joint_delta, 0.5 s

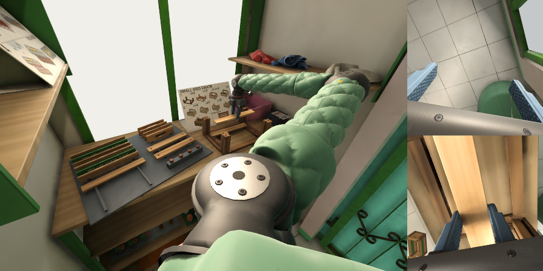R joints 79 122 -94 86 97 -78 -85, 188 -1047 164, 0 0 -100, -74 67 0, 39. L joints -16 76 -3 137 58 -91 60, 456 466 52, 6 16 -98, 25 -96 -15, 110. Torso joints 700. Base. Head -72 34. Camera 80 -86 658, 26 -78 -56, -95 -31 0

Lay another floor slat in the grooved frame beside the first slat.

R519482415473500570489461 L502498496498497500499500 T502 B500500500
